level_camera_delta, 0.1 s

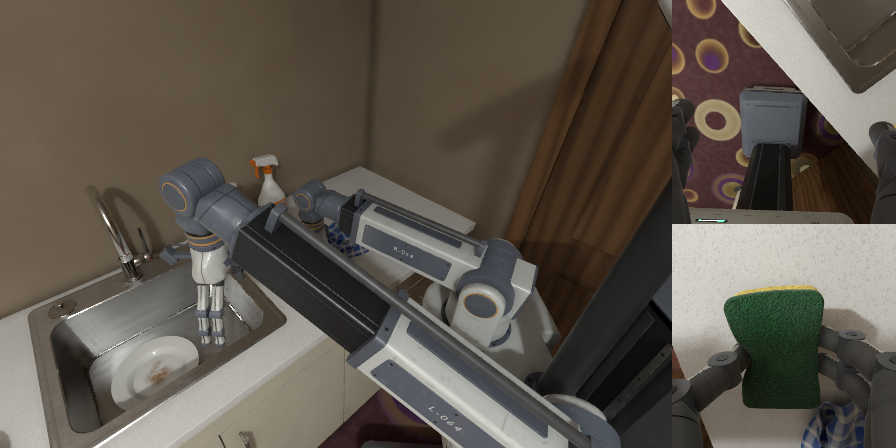R -62 690 717, 2 100 -1, -63 2 77, 43, tips 0 -31 146, 12 29 147, -12 29 147. L -200 484 412, 0 100 0, 7 0 100, 126, tips 0 75 145, 12 -74 147, -12 -74 147. Camera 1675, 0 60 80, 100 1 0

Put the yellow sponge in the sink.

R454488481499500501485t500505499i500496499m500496499 L500500500
